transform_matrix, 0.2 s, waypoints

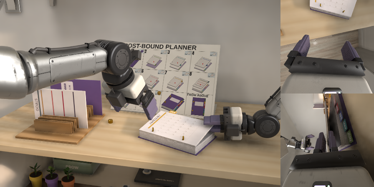R 148 -215 814, 47 88 -9, 12 -16 -98, 13. L 60 45 926, 34 -40 -85, -77 -64 0, 94. Base. Camera -636 216 1184, 92 -25 -29, -26 -96 -1
right matrix: 0.873 0.124 0.471 0.148 -0.451 -0.162 0.878 -0.215 0.185 -0.979 -0.085 0.814; gripper: 0.013
left matrix: 0.543 -0.767 0.342 0.060 -0.652 -0.642 -0.405 0.045 0.530 -0.003 -0.848 0.926; gripper: 0.094
base: 0.000 0.000 0.000

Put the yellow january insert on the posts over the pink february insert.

right matrix: 0.873 0.124 0.472 0.145 -0.451 -0.161 0.878 -0.223 0.185 -0.979 -0.085 0.814
left matrix: 0.543 -0.767 0.342 0.060 -0.652 -0.642 -0.404 0.045 0.530 -0.004 -0.848 0.927
